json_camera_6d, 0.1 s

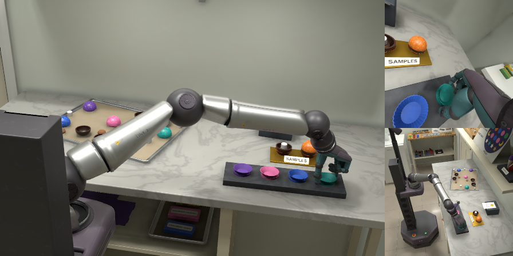R 404 145 1371, -4 89 45, 84 -21 50, 41, tips 15 8 124, 15 85 126, 6 44 74, -10 40 66, -21 39 60. Base. Camera 763, 4 -89 -45
{"arm": {"position": [0.404, 0.145, 1.371], "rotation": [-0.539, -0.395, 0.744, 0.842, -0.211, 0.497], "gripper": 0.041, "thumb": [0.015, 0.008, 0.124], "index": [0.015, 0.085, 0.126], "middle": [0.006, 0.044, 0.074], "ring": [-0.010, 0.040, 0.066], "little": [-0.021, 0.039, 0.060]}, "base": [0.000, 0.000, 0.000]}

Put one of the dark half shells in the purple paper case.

{"arm": {"position": [0.403, 0.133, 1.366], "rotation": [-0.539, -0.395, 0.744, 0.841, -0.211, 0.497], "gripper": 0.042, "thumb": [0.015, 0.008, 0.124], "index": [0.015, 0.086, 0.126], "middle": [0.006, 0.044, 0.074], "ring": [-0.010, 0.040, 0.066], "little": [-0.021, 0.039, 0.059]}, "base": [0.000, 0.000, 0.000]}
